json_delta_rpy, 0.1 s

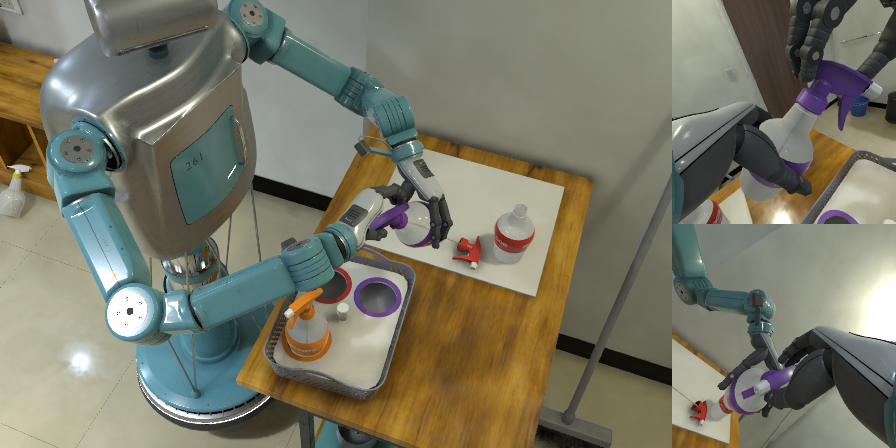R 543 -1 1171, 25 65 -72, 1 74 67, 45, tips 14 17 124, 21 76 125, 4 77 125. L 573 63 1084, 13 -47 -87, -97 13 -21, 79, tips 14 2 126, 21 -98 126, 3 -87 127. Base. Camera 895 -760 2151, -33 55 -77, 85 52 0

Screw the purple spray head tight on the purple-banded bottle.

{"right": {"rotation": {"roll": 1.4, "pitch": 4.2, "yaw": -4.8}, "grip": 0.46, "middle": {"middle_x": -0.4, "middle_y": -1.1, "middle_z": 0.3}}, "left": {"position": {"x": 1.4, "y": 0.5, "z": 0.5}, "rotation": {"roll": -1.2, "pitch": -3.2, "yaw": 3.9}, "grip": 0.67}}
